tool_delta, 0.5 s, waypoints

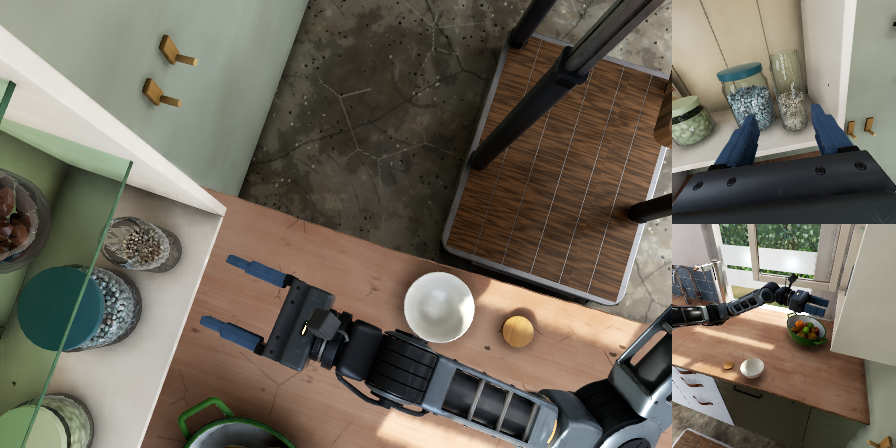R -136 786 8, -92 9 38, 39 -1 92, 67. Camera 2129, -1 99 11, 100 1 0

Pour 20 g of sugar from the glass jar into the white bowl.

R488507549496501500500
